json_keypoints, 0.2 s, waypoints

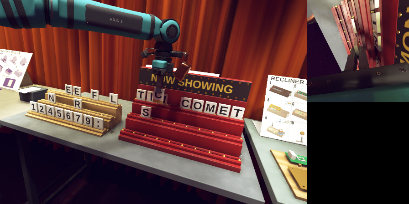R 426 -524 221, 1 1 -100, 98 -20 0, 7. Camera -261 -570 400, 94 9 -32, 12 -99 9
{"arm": {"points": [425.7, -524.8, 341.0, 413.2, -521.2, 220.9, 439.6, -526.6, 221.0]}}

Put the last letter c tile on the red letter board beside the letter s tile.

{"arm": {"points": [426.7, -528.9, 293.4, 417.5, -527.0, 173.4, 437.1, -531.0, 173.5]}}
